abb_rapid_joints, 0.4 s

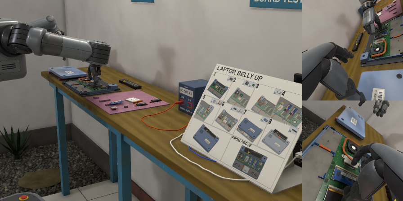R joints 63 51 -70 109 77 -42 0, 549 25 31, 2 10 -99, 35 93 10, 33, tips 18 11 111, 27 77 112, 6 44 69, -13 41 61. L joints 30 71 -14 91 115 -71 -53, 590 319 123, 11 -24 -97, -38 89 -26, 96, tips 17 13 122, 29 -106 123, 6 -107 125, -18 -107 121. Torso joints 566. Base. Camera -518 -1682 490, 63 73 -27, 76 -65 0
T_ROB_R: MoveAbsJ [62.8,51.0,-69.7,108.9,77.1,-42.1,-0.1], vmax, fine, tool0;
T_ROB_R: g_MoveTo 32.8;
T_ROB_R: Set_thumb [17.9,11.0,111.0];
T_ROB_R: Set_index [26.6,76.7,111.7];
T_ROB_R: Set_middle [5.6,43.8,69.5];
T_ROB_R: Set_ring [-13.3,40.9,61.1];
T_ROB_L: MoveAbsJ [30.1,70.6,-14.3,91.2,115.4,-71.5,-53.0], vmax, fine, tool0;
T_ROB_L: g_MoveTo 96.0;
T_ROB_L: Set_thumb [16.9,12.7,122.0];
T_ROB_L: Set_index [29.1,-106.0,123.5];
T_ROB_L: Set_middle [5.6,-106.9,124.6];
T_ROB_L: Set_ring [-18.0,-107.0,121.0];
Set_torso [565.9];
Set_base [0.0,0.0,0.0];

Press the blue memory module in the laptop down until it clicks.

T_ROB_R: MoveAbsJ [65.0,48.4,-69.7,107.5,75.2,-41.1,3.8], vmax, fine, tool0;
T_ROB_R: g_MoveTo 46.5;
T_ROB_R: Set_thumb [17.0,3.0,123.4];
T_ROB_R: Set_index [27.2,89.7,125.1];
T_ROB_R: Set_middle [5.6,43.9,74.5];
T_ROB_R: Set_ring [-13.3,40.0,66.1];
T_ROB_L: MoveAbsJ [30.0,70.4,-14.4,91.1,115.3,-71.3,-53.2], vmax, fine, tool0;
Set_torso [568.4];
